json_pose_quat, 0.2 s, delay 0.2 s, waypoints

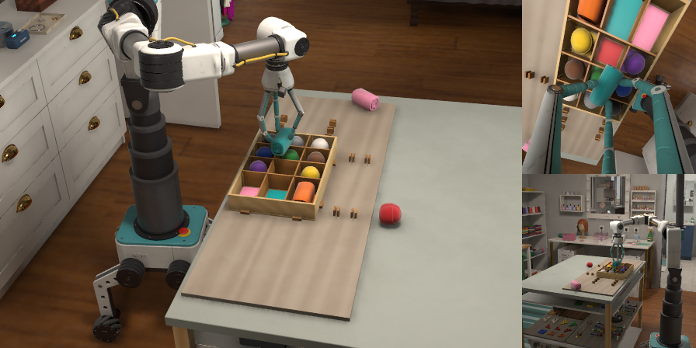R 457 -265 133, 0 1 -100, -96 29 0, 48, tips 0 -30 202, 27 15 203, -27 15 203. Base. Camera 632 -1970 1158, -11 82 -56, 99 11 -4
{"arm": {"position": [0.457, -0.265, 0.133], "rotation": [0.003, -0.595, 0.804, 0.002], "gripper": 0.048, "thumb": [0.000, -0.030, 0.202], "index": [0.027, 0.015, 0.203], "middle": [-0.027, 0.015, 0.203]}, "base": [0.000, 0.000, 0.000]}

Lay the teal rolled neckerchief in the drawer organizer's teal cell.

{"arm": {"position": [0.452, -0.381, 0.132], "rotation": [0.001, -0.619, 0.785, -0.001], "gripper": 0.034, "thumb": [0.000, -0.022, 0.201], "index": [0.022, 0.009, 0.202], "middle": [-0.022, 0.009, 0.202]}}
